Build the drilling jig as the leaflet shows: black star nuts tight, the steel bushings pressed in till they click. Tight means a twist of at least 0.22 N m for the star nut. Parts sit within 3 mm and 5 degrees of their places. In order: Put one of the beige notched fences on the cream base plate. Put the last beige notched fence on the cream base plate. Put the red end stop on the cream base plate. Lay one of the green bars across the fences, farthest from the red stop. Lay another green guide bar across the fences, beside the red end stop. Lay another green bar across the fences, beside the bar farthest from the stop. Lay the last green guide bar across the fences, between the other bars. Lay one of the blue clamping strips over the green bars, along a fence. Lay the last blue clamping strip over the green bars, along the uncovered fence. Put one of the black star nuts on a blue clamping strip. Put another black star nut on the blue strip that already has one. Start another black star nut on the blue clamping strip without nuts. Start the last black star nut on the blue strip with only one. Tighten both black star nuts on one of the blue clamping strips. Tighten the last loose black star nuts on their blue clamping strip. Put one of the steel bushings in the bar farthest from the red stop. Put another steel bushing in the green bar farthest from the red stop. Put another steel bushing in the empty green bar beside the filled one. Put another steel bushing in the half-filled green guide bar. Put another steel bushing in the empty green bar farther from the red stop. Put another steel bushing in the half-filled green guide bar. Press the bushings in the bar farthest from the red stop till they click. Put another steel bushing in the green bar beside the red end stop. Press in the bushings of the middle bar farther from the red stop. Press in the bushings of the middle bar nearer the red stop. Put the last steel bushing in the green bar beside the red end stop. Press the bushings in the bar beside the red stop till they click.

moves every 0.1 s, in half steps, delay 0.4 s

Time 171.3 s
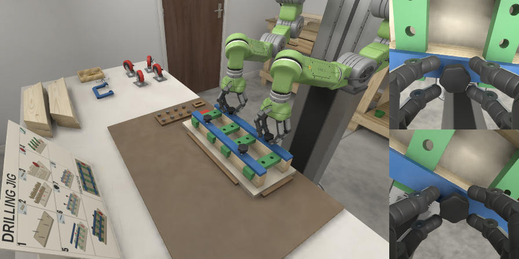C538 R537624447501600500410501544029t519477646i518522646m482523647r482478646e586577504 L564624402499600500439499580030t519523646i518477646m482478646r482523646e635576431

R502500501501502503500t500505500i500495500m500494500r500505500 L502498501498502499500t500495500i500505500m500504500r500496500
R502500501501506503500t500510500i500490500m500489500r500510500 L501498503498504499500t500490500i500510500m500510500r500490500
R503500502500508500500t500503499i500494498m500493498r500506498 L501498503500508500500t500497499i500505499m500504499r500495499
R502498501500512500500t500513495i500480492m500479491r500520492 L502500501500512500500t500487495i500520493m500519493r500480493
R502498501500526500500t500521489i500468482m500467481r500532482 L502500501500528500500t500501500i500499500m500499500r500498500
R502498501500550500500t500520491i500471485m500471484r500529485 L502498501500550500500t500494498i500509497m500509497r500491497
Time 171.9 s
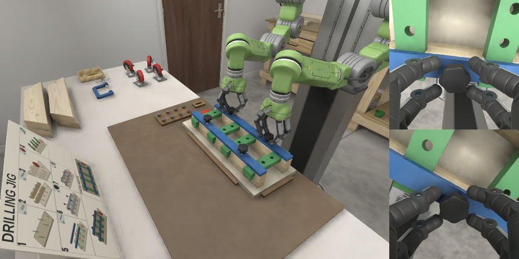C538 R537624447500600500411500546021t519482646i518519646m482518647r482481646e587577504 L564624402500600500441500580022t519518646i518481646m482481646r482519646e635576431

R502496501500578500500t499520490i500469482m500469482r500531482e500498500 L502498501500578500500t500484493i500525488m500524489r500475488
R502496501500604500500i500467481m500468481r500532481e500492500 L502500501500602500500t500476488i500536479m500535480r500465479e492524498
R502496501500618500500t499521488i500466479m500466479r500534479 L501498503500618500500t499481491i500530483m500529484r500470483
R502496501500622500500t499524486i500463476m500463475r500537476 L502498504500624500500t499480489i500533480m500531481r500467480
R502496501500624500500 L501498503500624500500t498478487i500536476m500534478r500464476
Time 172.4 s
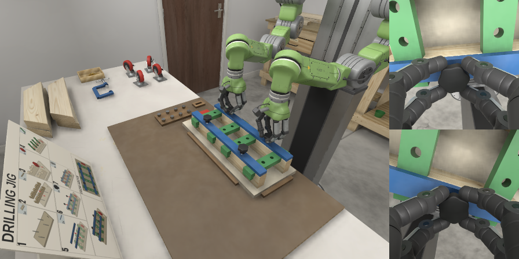C538 R537624447500600500433500574009t519488644i518513645m482512645r482488644e587578504 L564624402500600500473500596011t519513645i518486645m482487645r482514645e635577430

R502496501502624501500e496510495 L502498504500624500500t499476486i500538475m500536476r500462475e497508498
R502496501502624501500 L502498504500624500500
R502496501500624500500 L503498502500624500500e498500499
R502496501500624500500 L503498502500622500500t498478487
R502496501500624500500e496506495 L503498502500624500500e498496499
